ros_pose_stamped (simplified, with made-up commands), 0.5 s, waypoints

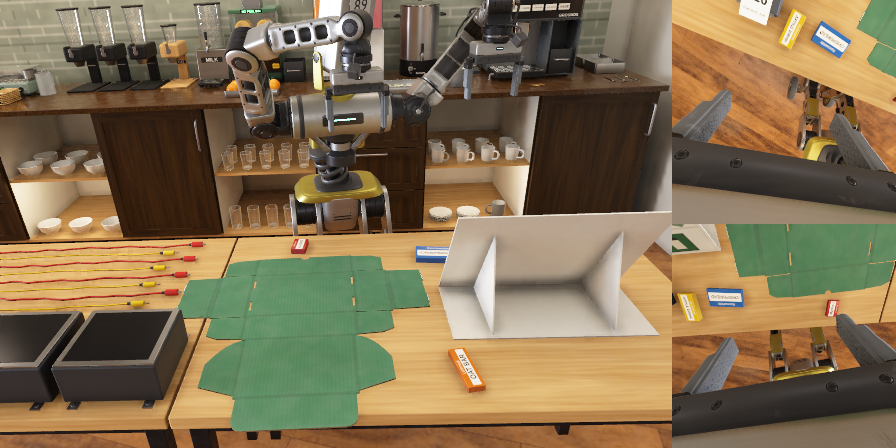R 404 -8 384, 0 0 -100, 0 -100 0, 110. L 313 345 411, 0 0 -100, 0 -100 0, 110. Base. Camera 1503 -194 702, -88 10 -46, 14 99 -4
right_pose: {position: {x: 0.4036, y: -0.0078, z: 0.3842}, orientation: {x: 1.000, y: 0.000, z: 0.000, w: 0.000}}
right_gripper: {position: 0.1100}
left_pose: {position: {x: 0.3131, y: 0.3445, z: 0.4110}, orientation: {x: -1.000, y: -0.001, z: -0.001, w: 0.000}}
left_gripper: {position: 0.1100}
base: {forward: 0.0000, left: 0.0000, turn_left: 0.000}

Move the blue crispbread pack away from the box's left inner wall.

right_pose: {position: {x: 0.4036, y: -0.0065, z: 0.3841}, orientation: {x: 1.000, y: 0.000, z: 0.000, w: 0.000}}
left_pose: {position: {x: 0.3130, y: 0.3446, z: 0.4109}, orientation: {x: -1.000, y: -0.001, z: 0.000, w: 0.000}}
base: {forward: 0.0000, left: 0.0000, turn_left: 0.282}
